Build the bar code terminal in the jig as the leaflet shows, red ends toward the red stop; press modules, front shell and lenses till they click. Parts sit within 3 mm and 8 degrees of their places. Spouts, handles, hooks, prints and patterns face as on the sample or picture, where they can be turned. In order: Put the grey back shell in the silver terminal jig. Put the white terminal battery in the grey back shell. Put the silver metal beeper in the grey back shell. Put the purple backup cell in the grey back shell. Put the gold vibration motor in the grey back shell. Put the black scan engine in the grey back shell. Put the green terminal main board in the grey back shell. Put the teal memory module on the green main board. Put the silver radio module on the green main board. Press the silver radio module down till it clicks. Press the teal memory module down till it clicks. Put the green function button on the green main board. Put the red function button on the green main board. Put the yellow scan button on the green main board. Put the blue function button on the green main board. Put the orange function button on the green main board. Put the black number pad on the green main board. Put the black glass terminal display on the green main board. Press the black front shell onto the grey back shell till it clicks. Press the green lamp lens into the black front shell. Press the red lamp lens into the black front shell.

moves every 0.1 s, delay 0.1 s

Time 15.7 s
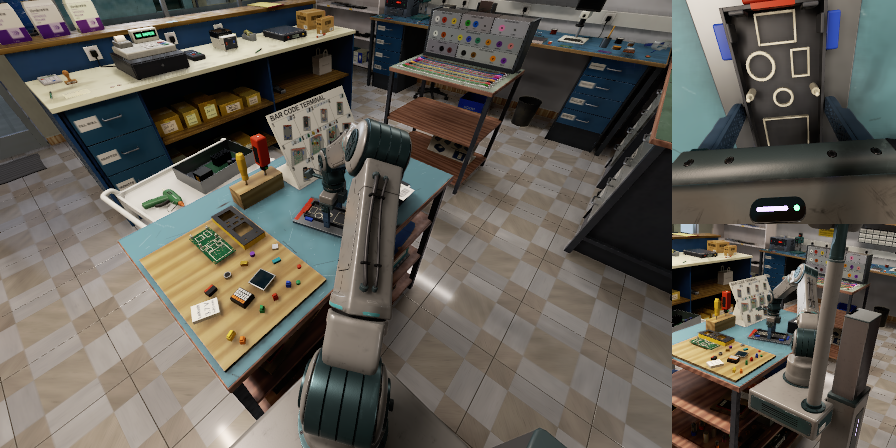C545 R497672432500600500542500591090e516566361

hold
R500499500
R500495500
R500489500
R497482496500499500500
R490473490500497500500
R480472480500494500500e496476484
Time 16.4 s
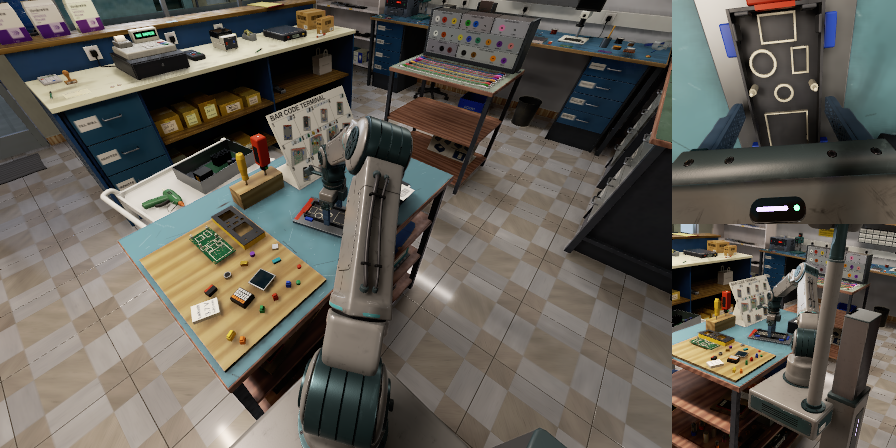C545 R496668431501600500541500591090e516564359

R470478469500492500500e493474481
R464487462499490500500e489475481
R461492460499489500500e486478482
R461496459500489500500e486481484
R462499459500489500500
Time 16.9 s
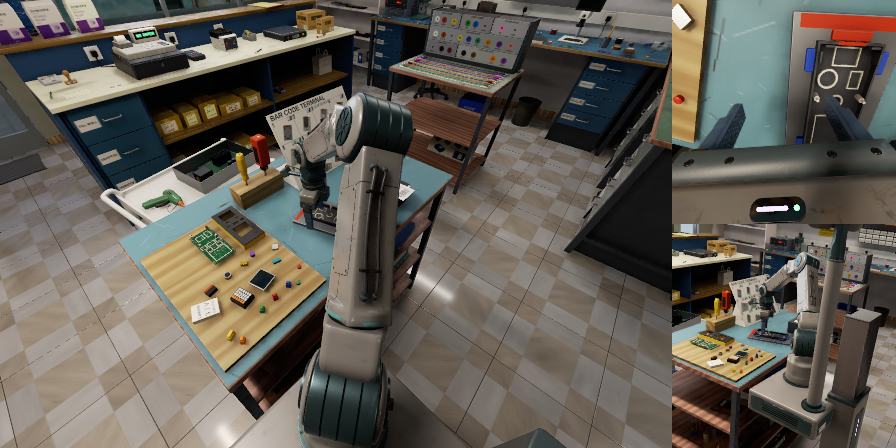C545 R480658415501600500526500596090e511551350

R461499459499489500500
R461499460499489500500
R461499460500489500500
R462499459500489500500
R462499459499489500500
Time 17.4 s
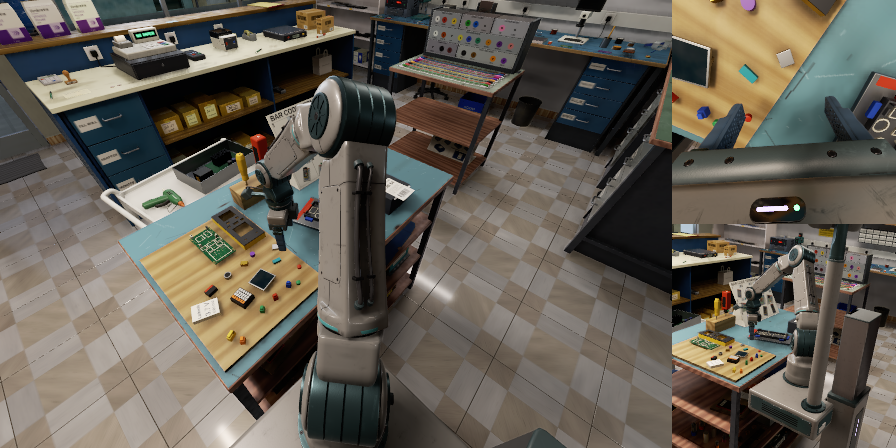C545 R459658394501600500506500600090e502543342

R461499459499489500500
R461500459500489500500
R461499459500489501500e483496492
R461499459499489501500e483498494
R462499460499490500500e480499494
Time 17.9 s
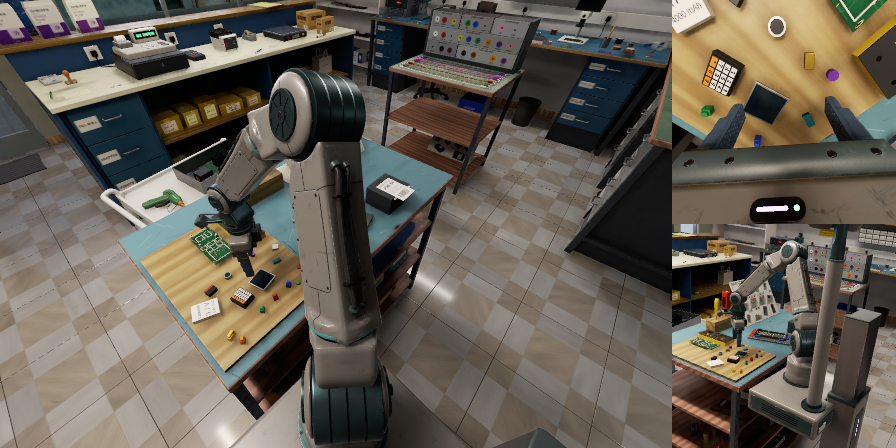C545 R439658372501600500485500599090e492539336

R462500459500489500500e478500494
R461501459500489500500
R464504462500490500500
R468507466499491500500
R476510474499493501500
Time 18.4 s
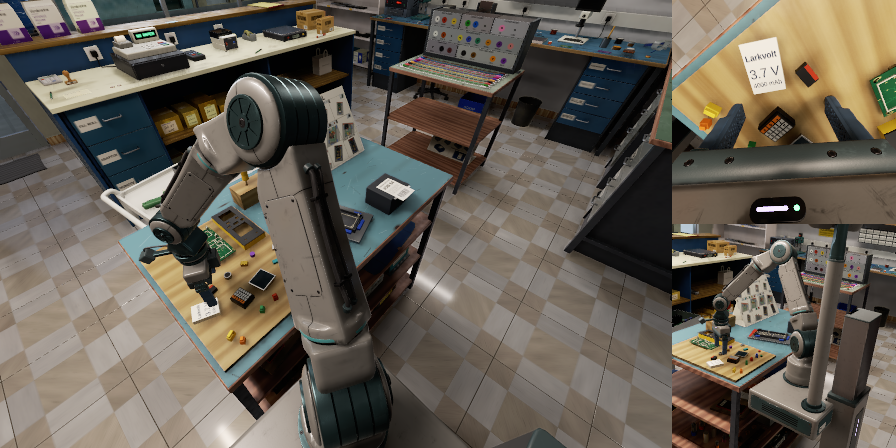C545 R418658350501600500466500594090e479539333

R485511485500496501500
R493509493500498500500
hold
hold
hold
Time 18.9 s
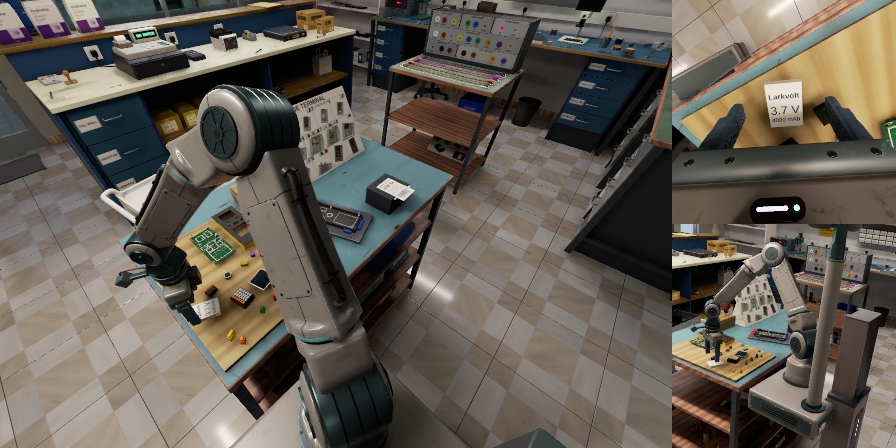C545 R411663343501600500459501591090e472542334

hold
R505505502500500500468
R509510504
R508514504501500501500
R506515502
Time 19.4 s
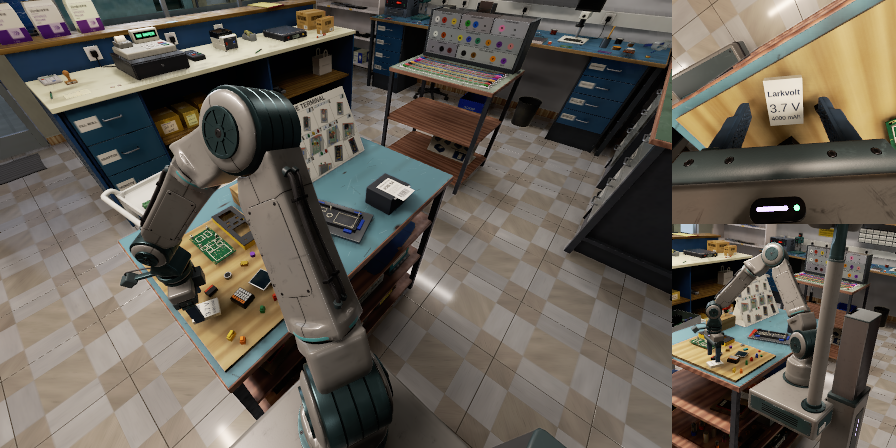C545 R412665343501600500459501591060e472543335

R503513500
R501511500
R500508500
R500505500
hold
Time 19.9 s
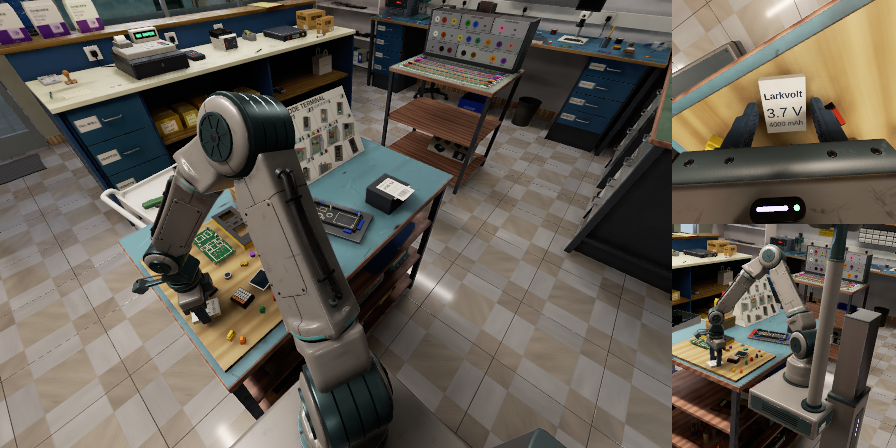C545 R414671344500600500459500591058e470545336

hold
R500500500
hold
R500500500500500500485
hold
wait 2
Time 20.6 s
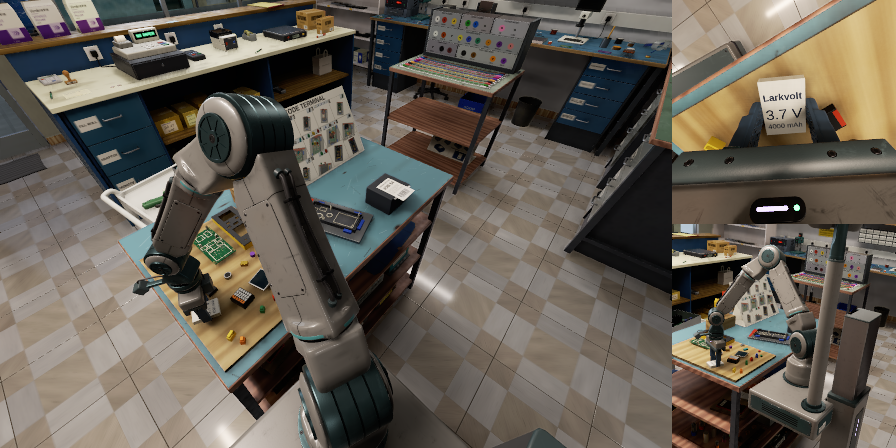C545 R414672344500600501459500591047e469545336

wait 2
R500499500
R500493500
R501485501
R507476507500502500500
R516470514500504500500
R527474524500507500500
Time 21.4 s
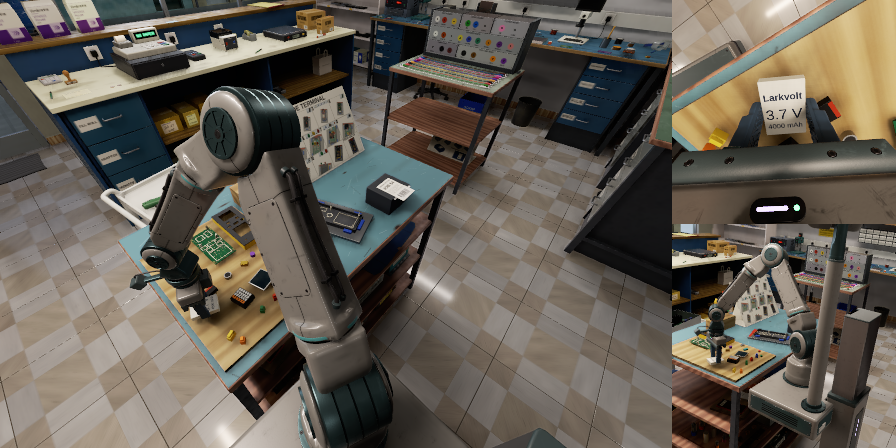C545 R415666345500600501460500592047e473542334

R536482533500509500500e533491498
R541491538499511500500
R543496538500511500500
R542499538500511499500
R541500538500511499500
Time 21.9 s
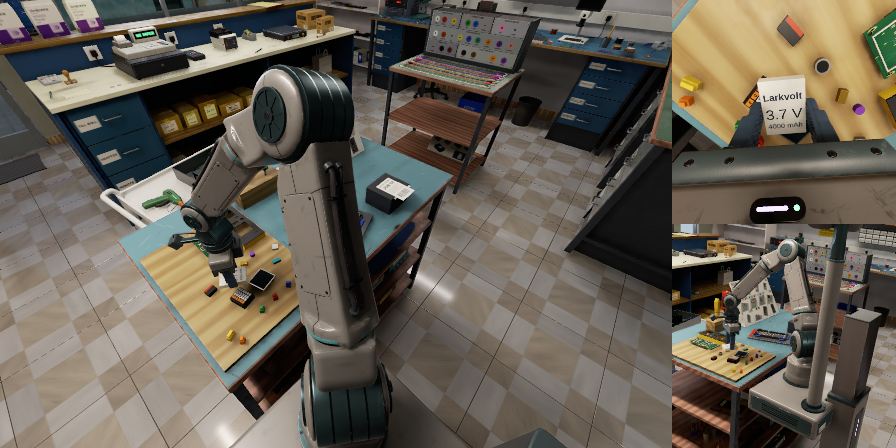C545 R434657362500600500476500597047e490537333

R542500539500511500500
R543500538501511500500
R543501538501511500500
R541501538500511500500
R542500538500511499500e521508511
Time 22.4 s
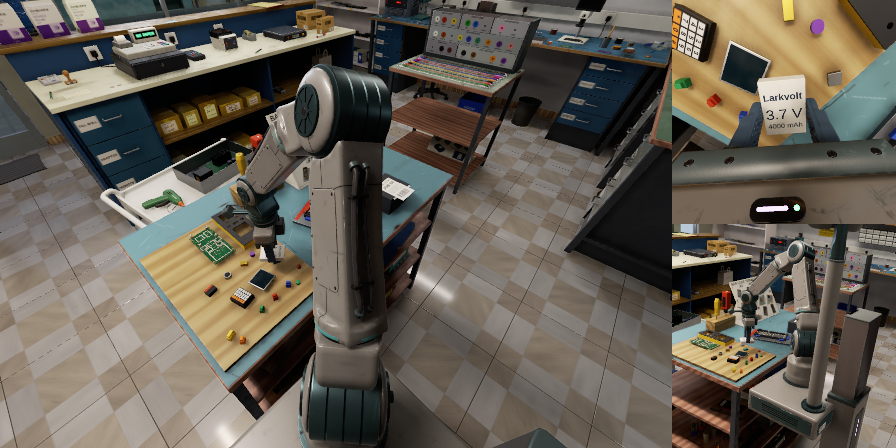C545 R457657382500600500496500600047e501538336

R542500538501511499500
R542500538501511500500
R541500538500511500500
R542501538500511500500
R542501538501510500500
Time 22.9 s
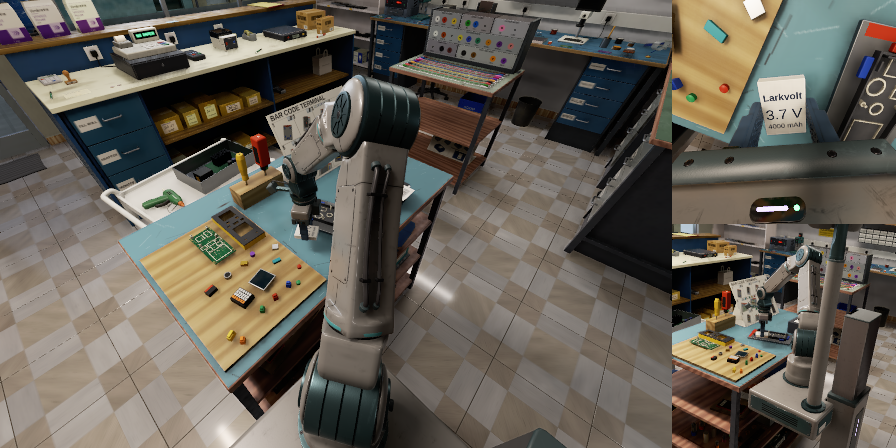C545 R479658402501600500517500599047e511544342

R542502537501510499500
R541503537501511499500
R537507534500510500500
R532509528500508500500e515521515
R521511519501505500500
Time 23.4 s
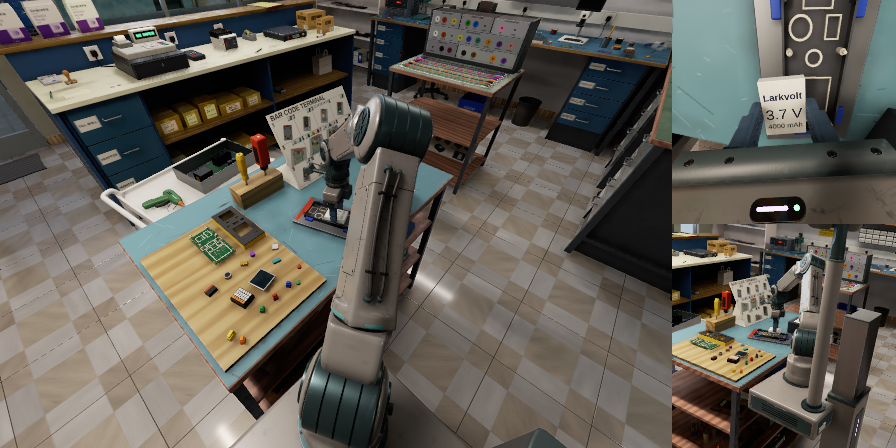C545 R501659422501600500536500593047e519553350

R511510510501503500500
R503506504
R500502501
hold
hold
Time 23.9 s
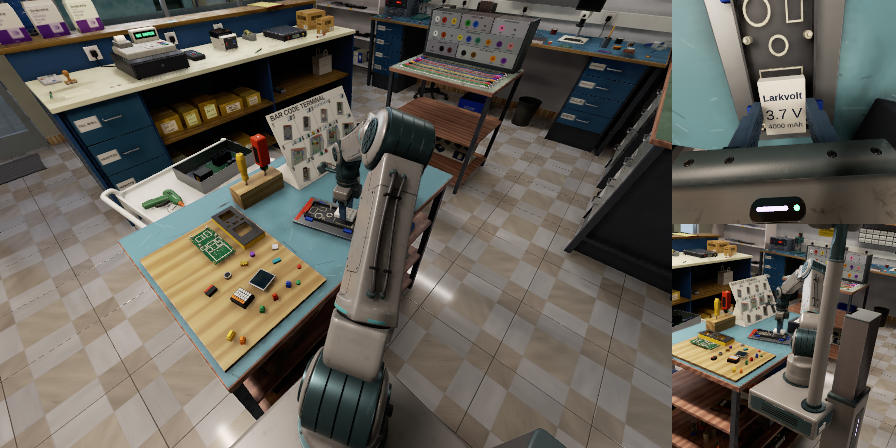C545 R507664427501600501541499591047e523559354

R499504500
R499509500
R499512500500501500500
R500511500
R500508500500500500500
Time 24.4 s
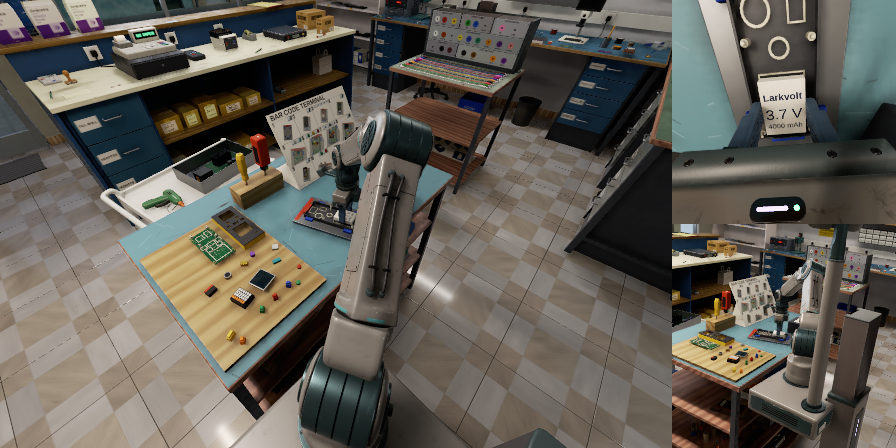C545 R507668427501600501541499591047e522560355

R500505499
R500503500
R500502500
R500503500
R500503500
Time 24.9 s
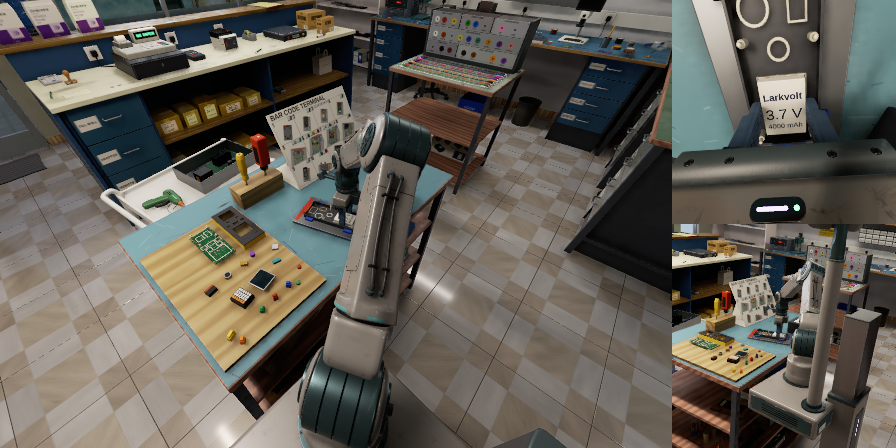C545 R507670427501600501541499591047e522562356

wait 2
R500503499500500500510
R500503499500500500505
hold
R500501500
hold
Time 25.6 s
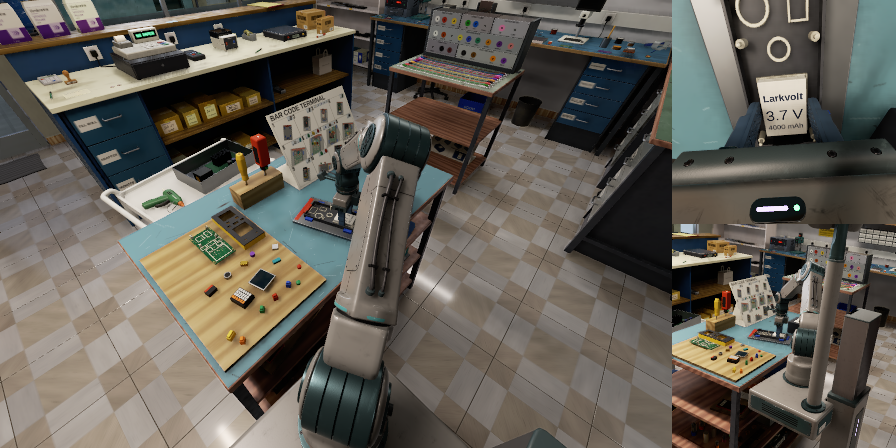C545 R507671427501600500541500591052e523562357

R500499500
R500495500
R500489500
R495482497500501500500
R485476491500503500500
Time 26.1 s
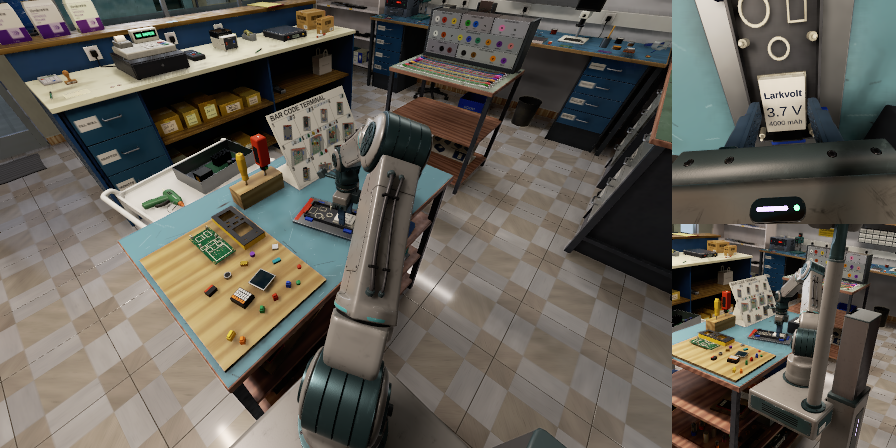C545 R507668427501600500541499591052e522561356

R472475483500505500500
R461481475500506500500
R454489472500507500500
R451495471500508500500
R451497470499508500500
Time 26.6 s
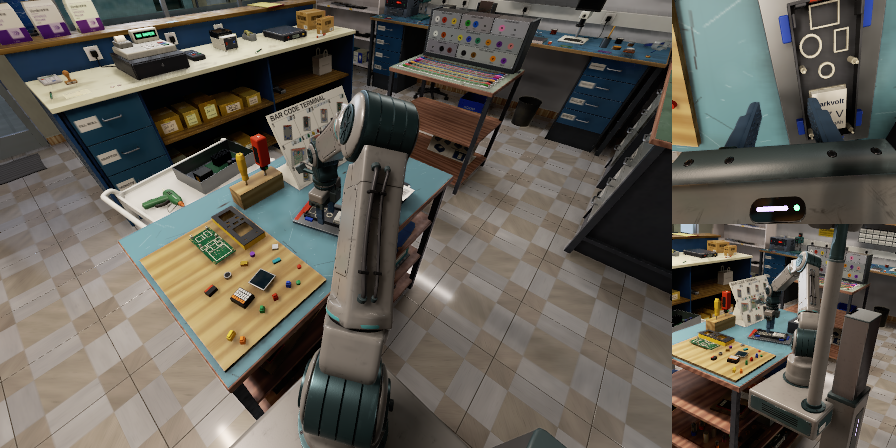C545 R489658416501600501551499586052e513550349

R451498469499508500500e477489490
R452499470500508501500
R452499470500508501500
R451499470500508500500
R450499470499508500500
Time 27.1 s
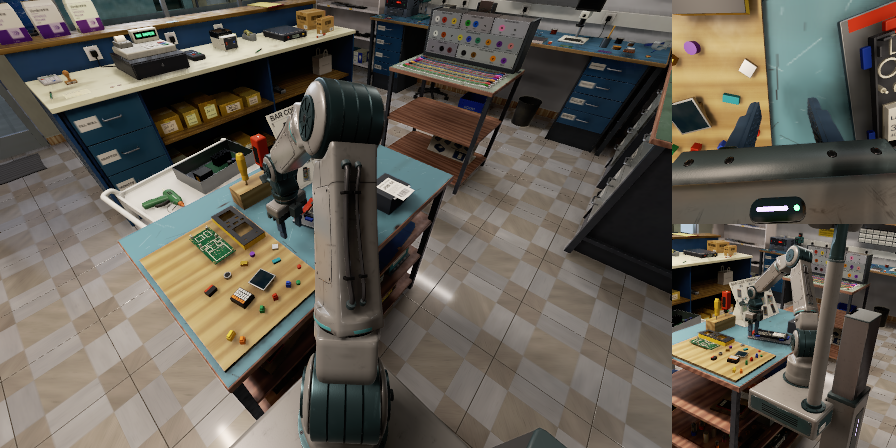C545 R462657400501600501563499577052e500544343

R451499470499508500500
R452499470500508500500
R452500470500508500500
R452502470500508501500
R455504472500508501500e476503496
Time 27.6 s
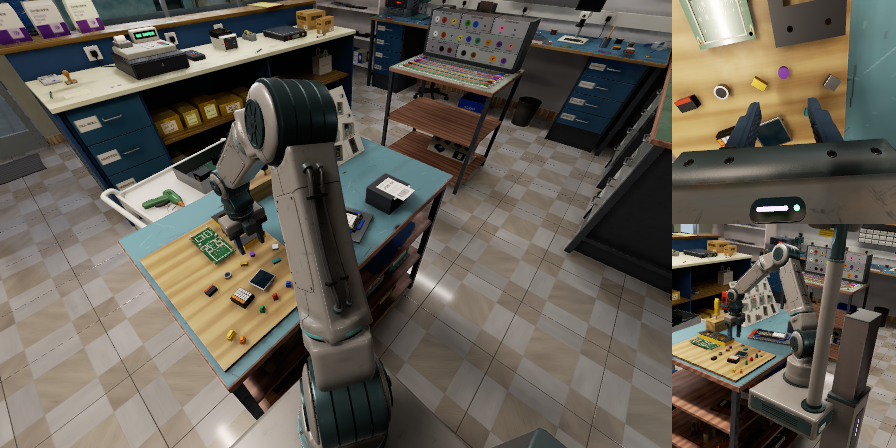C545 R436657384501600500574499567052e484541338

R459507475500507500500
R469509481499505500500
R481511488
R492509495500501500500
hold
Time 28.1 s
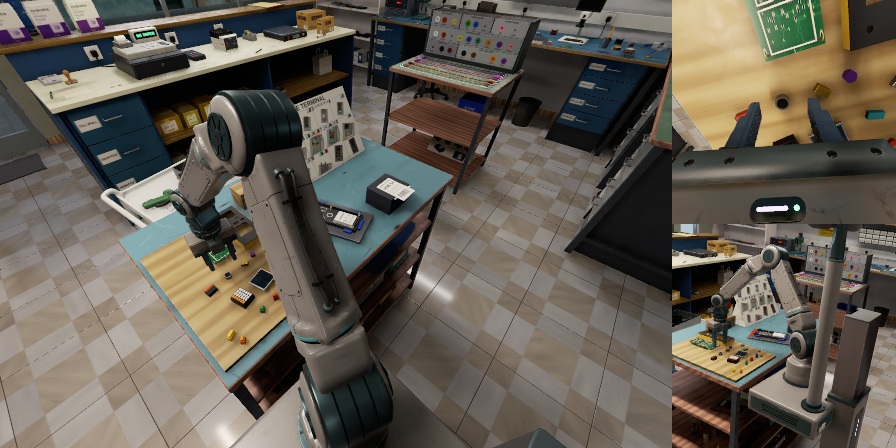C545 R419662374501600500580499560052e473544337

hold
hold
hold
R503505496500500501479
R505511493
